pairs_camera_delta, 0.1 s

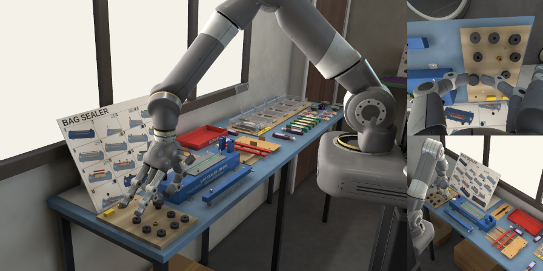R -113 175 1104, -4 95 32, -64 22 -74, 21, tips 0 -23 158, 30 124 157, 0 21 160, -30 125 157. Base. Camera 595, 3 -94 -34

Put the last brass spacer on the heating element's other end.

position x=-12 y=+24 z=-33 rotation rx=-0.4 ry=+16.3 rz=+6.5 thumb thumb_x=+0 thumb_y=+0 thumb_z=+0 index index_x=+0 index_y=-1 index_z=+0 middle middle_x=+0 middle_y=+0 middle_z=+0 ring ring_x=+0 ring_y=+0 ring_z=+0
